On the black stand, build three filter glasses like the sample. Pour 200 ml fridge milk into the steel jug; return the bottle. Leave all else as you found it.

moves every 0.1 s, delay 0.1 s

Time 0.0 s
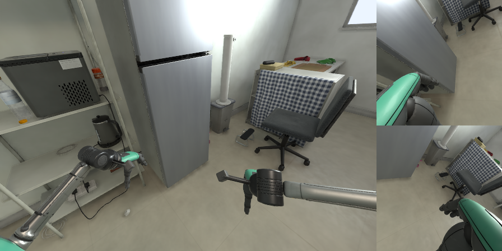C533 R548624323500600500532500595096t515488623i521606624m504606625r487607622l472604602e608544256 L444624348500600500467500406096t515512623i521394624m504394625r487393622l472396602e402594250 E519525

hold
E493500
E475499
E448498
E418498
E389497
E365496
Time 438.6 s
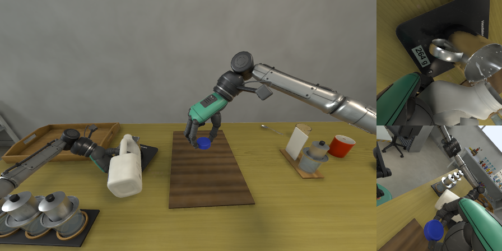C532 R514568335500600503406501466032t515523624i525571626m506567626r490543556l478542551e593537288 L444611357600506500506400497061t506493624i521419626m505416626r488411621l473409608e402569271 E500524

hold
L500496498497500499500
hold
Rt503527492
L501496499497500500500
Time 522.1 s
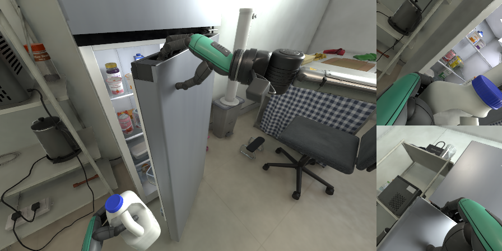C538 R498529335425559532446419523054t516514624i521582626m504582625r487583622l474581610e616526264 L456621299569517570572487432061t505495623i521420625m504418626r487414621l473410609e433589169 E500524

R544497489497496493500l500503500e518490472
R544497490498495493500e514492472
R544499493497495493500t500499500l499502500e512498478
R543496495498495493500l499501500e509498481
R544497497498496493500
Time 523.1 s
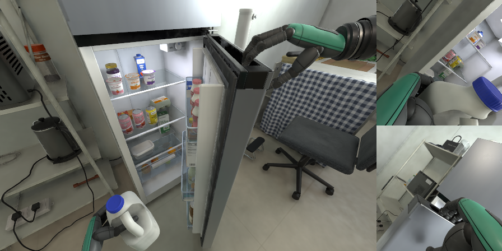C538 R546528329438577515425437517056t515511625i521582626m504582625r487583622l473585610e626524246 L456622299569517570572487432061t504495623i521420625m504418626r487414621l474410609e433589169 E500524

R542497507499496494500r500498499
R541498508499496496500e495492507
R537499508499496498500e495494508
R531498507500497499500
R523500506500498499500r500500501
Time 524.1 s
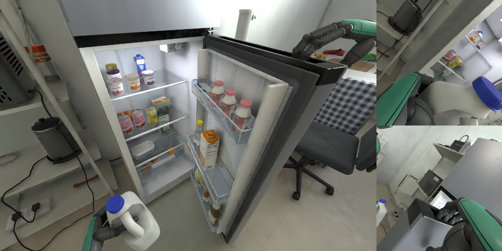C538 R573528335443582507419443511056t515511625i521581626m504582625r487583622l473585610e623522252 L456622299569517570572487432061t505495623i521420625m504418626r487414621l473410609e433589169 E500524

hold
L505497504499501500500
L510495509499503500500
L517493515499504500500
L523493520499505501500
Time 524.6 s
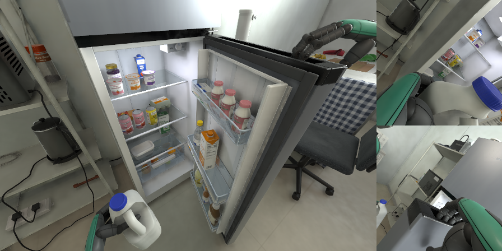C538 R573528335443582507419443511056t515511625i521582626m504582625r487583622l473585610e623522252 L459621302571518568570487430061t505495623i521420625m504418626r487414621l473410609e437592172 E500524

L529492525498507502500
L534490529498508502500
L536488532498509502500e522523534
L537489533498509502500e510522539
L536489533498508502500e500519542
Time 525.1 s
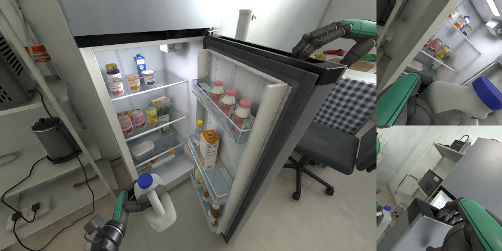C538 R573527335443582507419443511056t515511625i521582626m504582625r487583622l473585610e623522252 L476618317579523557560489421061t505495623i521420625m504418626r487414621l473410609e447604188 E500524

L536488533498508503500e493516546
L535488533498509503500e488513550
L535489533498509503500e485510553
L536488533498508503500e483505556
L535489531498508502500e483500557
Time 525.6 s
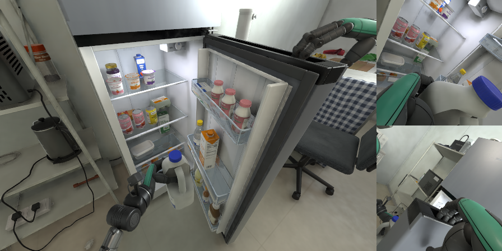C538 R573527335443582507419443511056t515511625i521582626m504582625r487583622l473585610e623521252 L496614334585529543548490413061t505495623i521420625m504418626r487414621l473410609e441610215 E500524

L532491526498507502500e487496550
L529493520499504502500e493495541
L528494515499502501500e500495532
L528496512e506495526
L529497510e509495523
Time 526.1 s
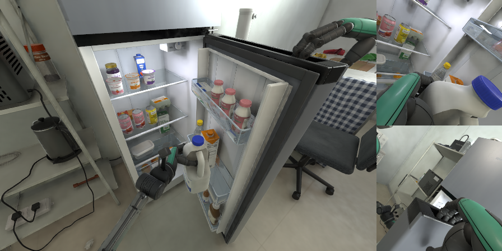C538 R573527335443582507419443511056t515511625i521582626m504582625r487583622l473585610e623521252 L514612346588533535540491409061t506495623i521420625m504418626r487414621l473411609e439608236 E500524

L529497509e511495522
L529498509e517496518
L529497509e524496514
L529497508e527496511
L528497507e525495511
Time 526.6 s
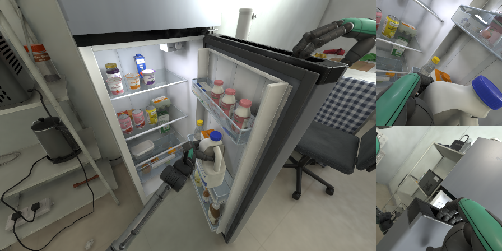C538 R573527335443582507419443511056t515511625i521582626m504582625r487583622l473585610e623521252 L528612351588532535540491409061t506495623i521420625m504418626r487414621l473411609e447606243 E500524

L523497506r501504500l501501500e517494512
L516497505e508494512
L507497502e502496508
Lt511455492i499525495l500502501e499499503
hold
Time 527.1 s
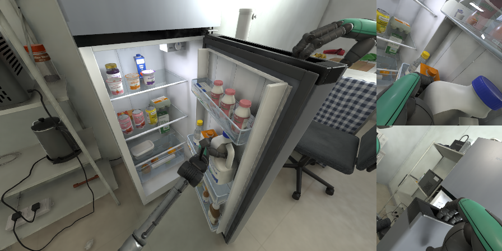C538 R573528335443582507419443511056t515511625i521582626m504582625r487583622l473585610e623521252 L539613355588532535540491409061t505495623i521420625m504418626r488414621l474411609e455604249 E500524

hold
hold
Lt512455492l501501500
L499496499
hold
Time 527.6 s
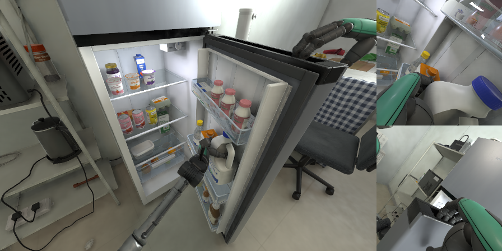C538 R573527335443582507419443511056t515511625i521582626m504582625r487583622l473585610e623521252 L539612355588532535540491409061t505495623i520420626m504418626r488414621l473411609e455604249 E500524

Ll500502501
hold
hold
L499501497499499499500
L498506496499499498500
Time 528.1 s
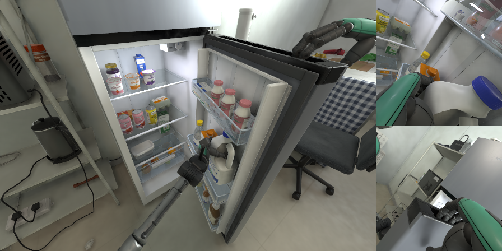C538 R573527335443582507419443511056t515511625i521582626m504582625r487583622l473585610e623521252 L539612355588532535540491409061t505495623i520420626m504418626r488414621l473411609e455604248 E500524

L498510496499500498500
L499509498499500498500l500501500
L499509499e499500500
L499509499e497500502
L499510499m501517496l500502501e496499502
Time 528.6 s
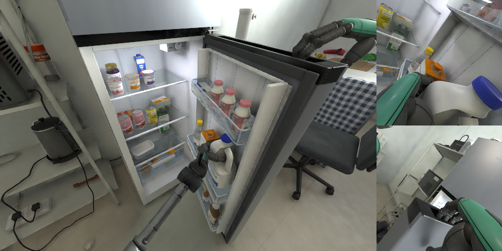C538 R573527335443582507419443511056t515511625i521582626m504582625r487583622l473585610e623521252 L538618354588530536540489409061t505495623i520420626m504418626r488414621l473411609e455605246 E500524

L500510499e498499502
L500511499e501499501
R500499498 L501514499e501499502
L501516499i500525495r500504500l500501500e500499503
L501514500e501499504
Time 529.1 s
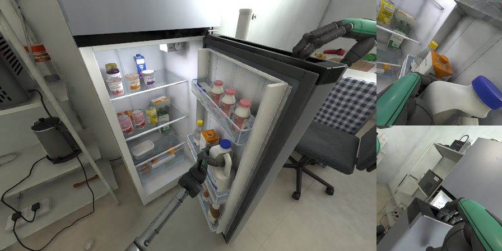C538 R573527335443582507419443511056t515511625i521582626m504582625r487583622l473585610e623521252 L539627354588530536540489409061t505495623i520420626m504418626r488414621l473411609e456604247 E500524

L500512500e502499503
L500510499e502499502
L500508499e502499502
L501507499e502499502
L501505499e502499502
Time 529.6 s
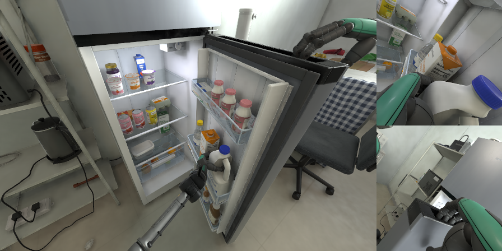C538 R573527335443582507419443511056t515511625i521582626m504582625r487583622l473585610e623521252 L539634354588530535540489409061t506495623i521420626m504418626r488415621l473411609e457604248 E500524

L501504499e502499502
L499503500e501499502
L499503499e500500501
Le500501500
Ri501502500 Lt508454492i499524495m500516496e501501500
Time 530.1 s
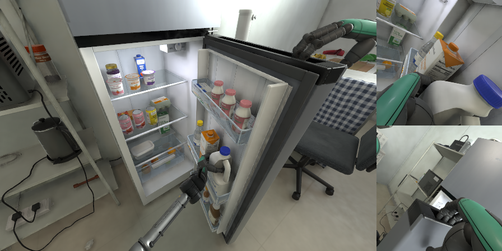C538 R573527335443582508419443511056t515511625i520581626m504582625r487583622l473585610e623522252 L539636354589530535540490409061t508496624i521421626m505419626r488415621l474411609e457604249 E500524

Ri501503500 Le501500500
Le502500500
L499504500500499500500t505465496i499518497m500512497l499500500e501500500
L500501500t502488500i500506499m500504499r500501500e497500502
Ri501504499 L499498499t500501500i500499500m500499500r500499500l500499500
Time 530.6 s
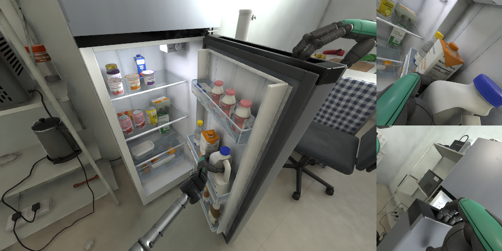C538 R573527335443582508419443511056t515511625i521581625m504582625r487583622l473585610e623522252 L539636354589530535540490409061t508496624i521421626m505419626r488416621l474412609e457604249 E500524

Lt500501500i500498500m500498500r500498500l500498499
L499499501500500500500t501501500i500498500m500498500r500497500l500497499
Ri501502500 L499500502t502501500i500498500m500497500r500497500l500497499e496498506
Lt503503500i500493500m500493500r500494500l499495498e496498505
L498501502t507505501i500489500m500491500r500492500l499493497
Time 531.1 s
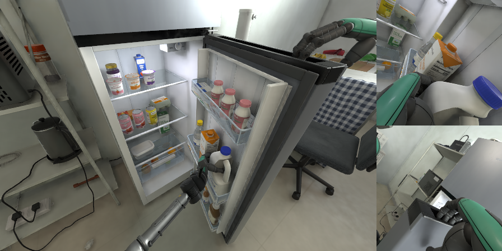C538 R573527335443582508419443511057t515511625i521583625m504582625r487583622l473585610e623521252 L539634354589530535540490409068t506500623i521418626m505416626r488412621l474408608e455603250 E500524

Ri500501501 L497501501t509504501i500491500m500493499r500495500l499495498
L493501499t510501501r500499500l498496498
L489501497t509498501l499499500
L486500496t508496501l499501501
L484500495t506495501l499501500
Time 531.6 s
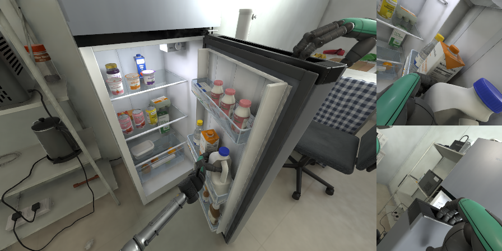C538 R573527335443582507419443511057t515511625i522584626m504582625r487583622l473585610e623521252 L536634354589530535540490409083t515506624i521408626m504407625r488407621l473405607e451604249 E500524

Ri499499500 L476500493t504493501
Ri499498500 L468500490t502492501
L462500488t500492501
L459500486t499493501
L458499483500498500500t498495501
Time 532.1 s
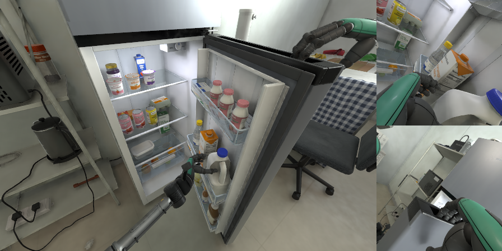C538 R573527335443582507419443511056t515511625i521582626m504582625r488584622l473585610e623521252 L522633349588530535540490409077t519499625i521408626m504407625r488407621l473410609e435605244 E500524

Rr500498500 L460498479500497499500t497500500
L461496473500495498500t497501499
L461494469501493498500t497502499
L461493467501492498500
L462493467501492497500e489498448
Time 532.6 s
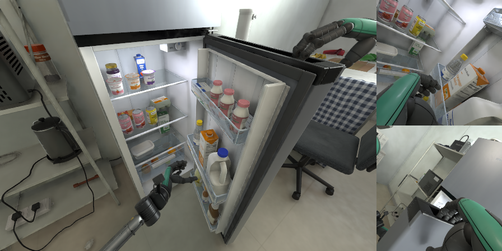C538 R573527335443582507419443511056t515511625i521582626m504582625r488583622l473585610e623521252 L501631336586528543548489413075t516498624i521408626m504407625r488407621l473410609e423606222 E500524

L462493467501491497500e493495447
Rr499499499 L461493466502491497500e498492446
L461493466502492497500e502489445
L462494466501492497500
L462494466501491497500
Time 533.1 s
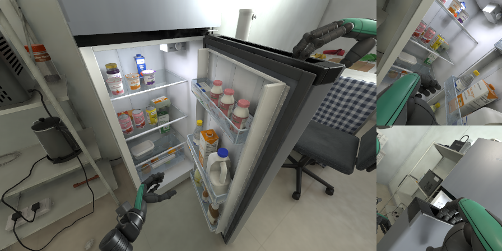C538 R573527335443582507419443511056t515511625i521582626m504582625r487582621l473585610e623521252 L482627320580523555559489420076t515498624i521408626m504407625r488407621l473410609e421602200 E500524

L462493467501491497500
Rr501500500 L463493467501492498500
L464494468501492498500
Rr501501501 L471496474501493498500
L480497482501495498500
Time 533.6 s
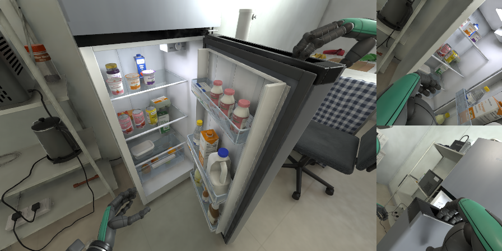C538 R573527335443582507419443511056t515511625i521582626m504582625r488582621l473585610e623521252 L460622302571519568570487430076t515498624i521408626m504407625r488407621l473410609e431590171 E500524

L490499491
L496500497
hold
hold
hold
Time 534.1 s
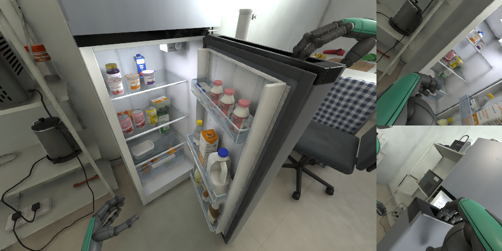C538 R573527335443582508419443511056t515511625i521582626m504582625r488583622l473585610e623521252 L456621299569518570572487432076t515498624i521408626m504407625r488407621l473410609e433588168 E500524

hold
L501500501
hold
hold
L500500500
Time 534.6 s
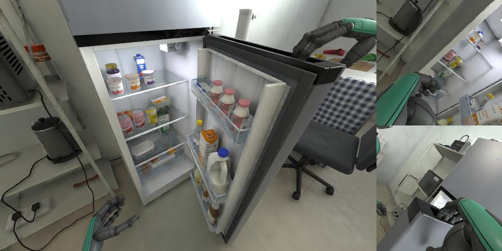C538 R573527335443582508419443511056t515511625i521582626m504582625r488583622l473585610e623521252 L457622299569518570572487432076t515498624i521408626m504407625r488407621l473410609e433589169 E500524

hold
hold
R494500499
R487500497500501500500
R479500494500502500500
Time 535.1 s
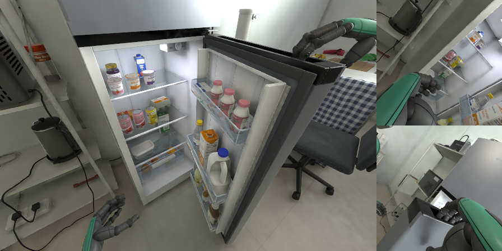C538 R572527335443582507419443511056t515511625i521582626m504582625r488583622l473585610e623522252 L457622299569518570572487432076t515498624i521408626m504407625r488407621l473410609e433589169 E500524

R471501492500503500500
R463501491501504502500i501504500
R458501490501504504500i501504500e505502489
R456502491501504506500i501505500e504503492
R455502493502504508500i501505500e503503494
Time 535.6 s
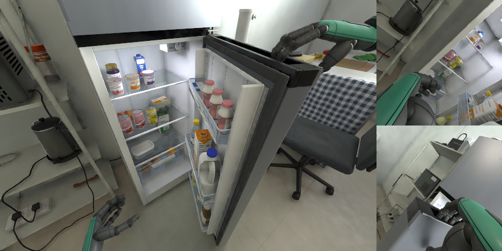C538 R556528331441580511421440515055t515511625i521580625m504582625r488583622l473585610e625523247 L457622299569518570572487432076t515498624i521408626m504407625r488407621l473410609e433589169 E500524

R455503495502505509500
R456502497503505509500
R456503499503505509500
R455503501503504510500i500499500
R455503503503504510500
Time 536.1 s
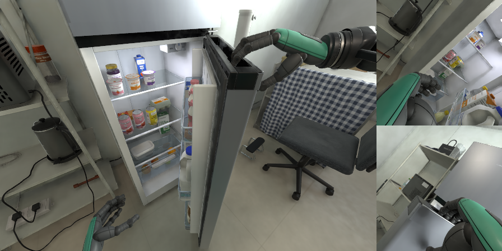C538 R529529330430569521434427519057t515511625i521584625m504582625r488583622l473585610e625525250 L457622299569518570572487432076t515498624i521408626m504407625r488407621l473410609e433589169 E500524

R455504504503505509500
R455503506503505509500
R456503508503505509500
R456503511504505509500
R456503513504505508500t500501500
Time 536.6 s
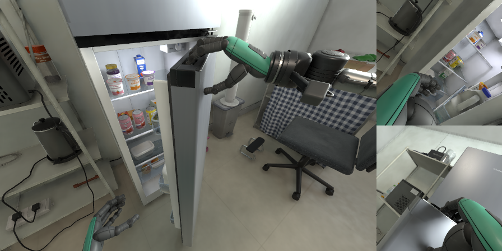C537 R505530333422555530449416520057t515511625i521583625m504582625r488583622l473585610e618533263 L457622299569518570572487432076t515498624i521408626m504407625r488407621l473410609e433589169 E500524

R457503514504505508500
R458503516504506509500i500499500
R459503517504508508500
R459503519504511507500t500501500l500499500
R459502521503512505500
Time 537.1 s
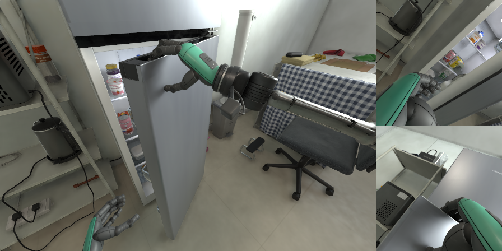C538 R482531341419542542463409519057t515511624i521583625m504582625r488583622l473587609e599554278 L457622299569518570572487432076t515498624i521408626m504407625r488407621l473410609e433589169 E500524

R459502522501512503500
R461501523501512501500i499498500l500496500
R465501522501511501500t499502500
R478502515501507501500r499499499l500496500
Ri500497500l500496501 L500500500
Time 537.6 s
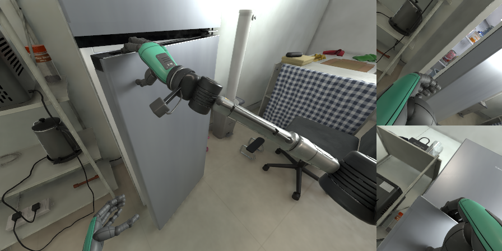C538 R463531352428538558470408524057t515511624i521584625m504582625r488583622l472586608e577563286 L457622299569518570572487432076t515498624i521408626m504407625r488407621l473410609e433589169 E500524

Rt500501500l500495501
Ri500495500
Ri500495500l500495501
R498502503500501500500t500501500l500495501
R489502510500504500500
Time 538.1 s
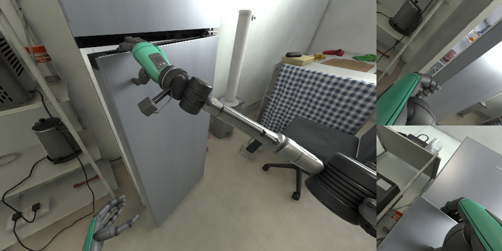C537 R462531353429538559470408524057t515511624i521583625m504582625r487583621l472586609e576564286 L457622299569518570572487432076t515498624i521408626m504407625r488407621l473410609e433589169 E500524

R479502517500506501500i500496500r501499500l501495501
R476503521500507501500t500503500r501499501
R478503520500507500500
R483503516500506500500l500495501
R487502512500505501500t500503500i500496500
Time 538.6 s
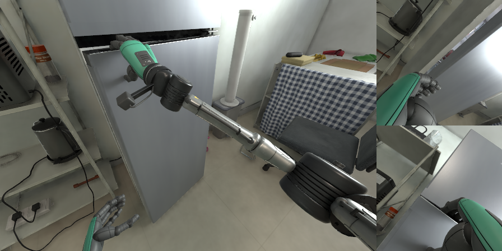C538 R454531360435538566473408527057t515511624i521583625m504582625r488583622l473585609e563565287 L457622299569518570572487432076t515498624i521408626m504407625r488407621l473410609e434589169 E500524

R491502510501504501500
R493503509501503500500
R493503508500502500500
R493502508500502500500e490498501
R493503508500502500500r499500499e491497501
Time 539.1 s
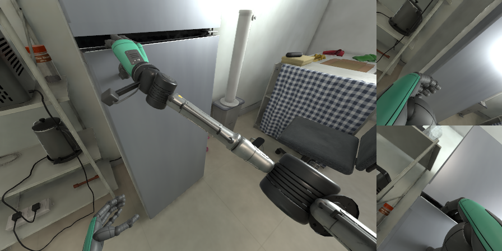C537 R448531365439538570475408529057t515511624i521582625m504582625r488583622l473585609e552565287 L457622299569518570572487432076t515498624i521408626m504407625r488407621l473410609e433589169 E500524

R494503508500502500500e491497501
R495502507500502501500t501503500e492497500
R495502506501502501500e494497501
R496502506t501504500l500494501e495496501
R496502506500501500500e495496501
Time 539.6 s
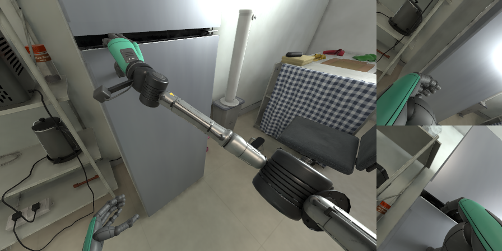C538 R445531368442538572476407529057t515511624i521582625m504582625r487583621l473585609e549562288 L457622299569518570572487432076t515498624i521408626m504407625r488407621l473410609e433589169 E500524

R496502506500502500500r501499500e495496500
R496503506e495497500
R496502505e495496500
R497502504500501501500e496496501
R498502503501502501500t499500500r500498500e497497501
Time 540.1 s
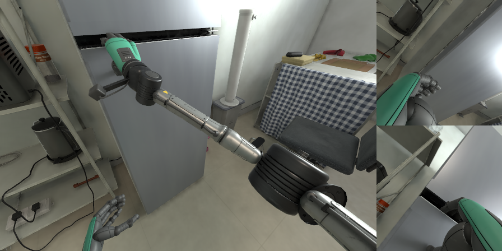C538 R443531371444539573476408530055t516514624i521585626m504582625r487585621l473586609e546559288 L457622299569518570572486432076t515498624i521408626m504407625r488407621l473410609e434589169 E500524

R499502501501502501500t499498500i500491499r500495500
R500501501t499497500i500491499l499493501
R498502503500501500500i500491499r500495500e497497500
R498503504500502500500i500492500e497495501
R498503505i500492500r500496500l500494501e496496500
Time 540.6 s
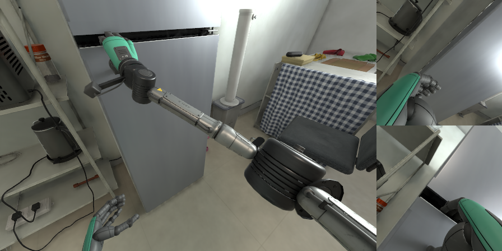C538 R441530373446538575477408531055t515512624i521583625m504581625r487583622l472584609e544556289 L457622299569518570572487432076t515498624i521408626m504407625r488407621l473410609e433589169 E500524

R498503505e497497500
R499503504500500500500m500503500l500495501e499498500
Re500498500
Rt501501500i499495500m500505500r501498500l500496501
Rt501499500i499497500m501507500r501500500l500498501
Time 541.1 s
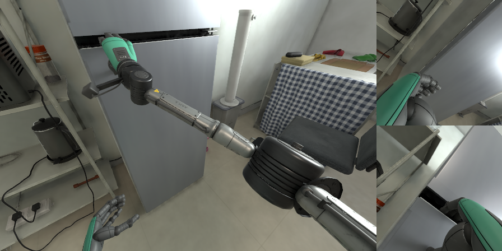C537 R441531373447537576479407530055t515511624i521581625m504579625r487582622l472583610e543556289 L457622299569518570572487432076t515498624i521408626m504407625r488407621l473410609e433589169 E500524

R500502502t501492500i499504501m501515500r501507500l500502500
R500501500t501485500i500511501m501521500r500511500l501506499e505495503
R500501500t501479499i500519500m501529498r500521499l501510497e506493504
Rt500482498i500519498m501532496l503512495e505492503
R501497499t500490498i500514497m500530493r500510500l503510494
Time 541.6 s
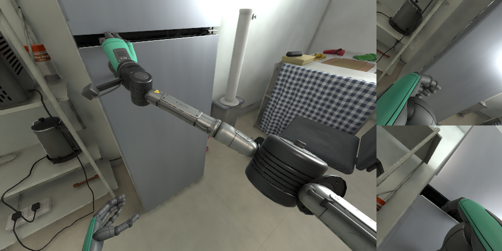C538 R441532373447538576479407531089t516493624i521597626m505597626r488598622l473593607e545555289 L457621299569518570572486432076t515498624i521408626m504407625r488407621l473410609e433588168 E500524

Rt499497499m500525493r499505500l502512493e504491502
R501494497i500502500m499521492l498506497e505489503
R502493497l497504499e505489503
Rm499516493l498501500e505491503
R503493495l499499501
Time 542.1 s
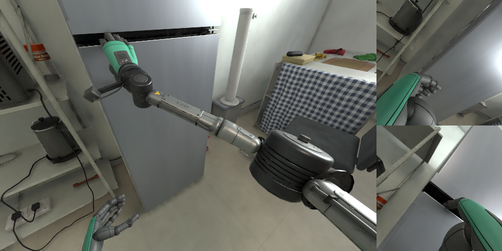C538 R441533373447538575478408531096t515487623i521607624m505609626r487607622l473605601e547552289 L457622299569518570572486432076t515498624i521408626m504407625r488407621l473410609e433588168 E500524

R505494492t500501500m498514493e509495502
R507495489
R510495486m499514493
R511496484
R511497484m500513494
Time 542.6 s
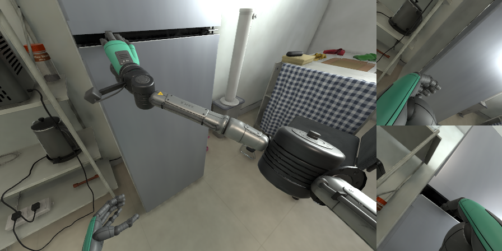C538 R443532370447538576478407531096t515488623i521606624m503608625r487607622l472604602e551552290 L457622299569518570572486432076t515498624i521408626m504407625r488407621l473410609e433588168 E500524

R511500485m500510496
R512503484499499499500m500504499
R514504481497500498500m500491504e523498500
R520503473496500497500m501487505e530494500
R525502465495500496500m501488504e535493498
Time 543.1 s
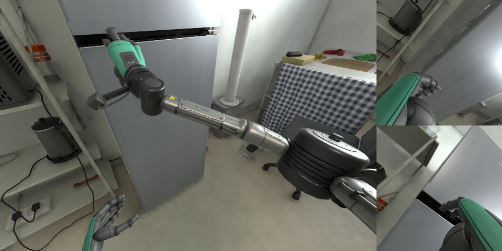C538 R451532359447540575477408533096t515488623i521606624m503616622r487607622l472604602e565552291 L457622299569518570572486432076t515498624i521408626m504407625r488407621l473410609e433589169 E500524

R527504461494500496500e536494496
R526502462495500496500m500497501e532493495
R521503470495500497500m500499501e525495495
R514502479496500497500
R507502489
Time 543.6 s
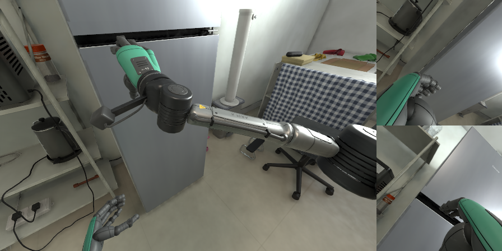C538 R463533342449548571472412539096t515488623i521606624m504607625r487607622l472604602e578550289 L457622299569518570572487432076t515498624i521408626m504407625r488407621l473410609e433589169 E500524

hold
hold
hold
R500499500
hold
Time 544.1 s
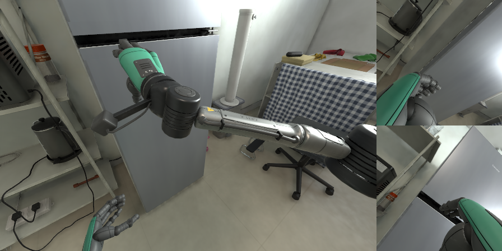C538 R465534339450550571471414541096t515488623i521606624m504607625r487607622l472604602e580549288 L457622299569518570572487432076t515498624i521408626m504407625r488407621l473410609e433589169 E500524

hold
hold
hold
hold
hold
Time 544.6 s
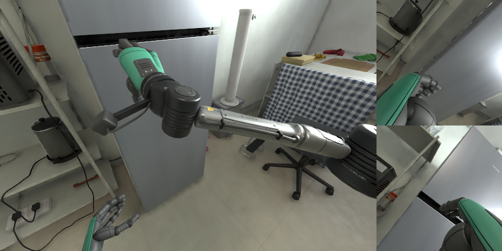C538 R465534339450550571471414541096t515488623i521606624m504607625r487607622l472604602e580549289 L457622299569518570572487432076t515498624i521408626m504407625r488407621l473410609e433589169 E500524

hold
hold
hold
hold
hold
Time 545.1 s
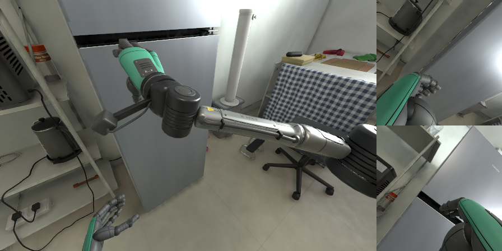C538 R465534339450550571471414541096t515488623i521606624m504607625r487607622l472604602e580549289 L457622299569518570572487432076t515498624i521408626m504407625r488407621l473410609e433589169 E500524

hold
hold
hold
hold
hold
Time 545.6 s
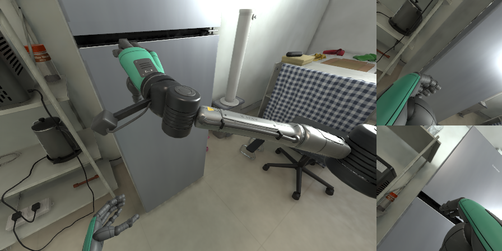C538 R465534339450550571471414541096t515488623i521606624m504607625r487607622l472604602e580549289 L457622299569518570572487432076t515498624i521408626m504407625r488407621l473410609e433589169 E500524

hold
hold
hold
hold
hold
